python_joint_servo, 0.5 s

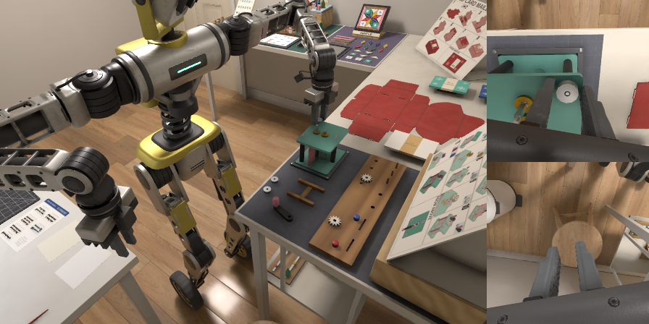R joints 79 92 -79 130 -90 90 8, 301 -358 194, 0 0 -100, -50 87 0, 20. L joints 77 95 -93 131 -100 77 31, 279 365 123, 0 0 -100, 12 99 0, 31. Torso joints 447. Base. Camera 763 -420 715, -57 50 -65, 71 70 -8
right.servo_j([1.384, 1.599, -1.380, 2.263, -1.563, 1.569, 0.144])
right.gripper.move(0.020)
left.servo_j([1.336, 1.653, -1.627, 2.291, -1.752, 1.338, 0.533])
left.gripper.move(0.031)
torso.move(0.447)
base.move(0.000, 0.000, 0.000)

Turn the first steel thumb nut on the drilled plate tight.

left.servo_j([1.286, 1.658, -1.580, 2.292, -1.751, 1.327, 1.644])
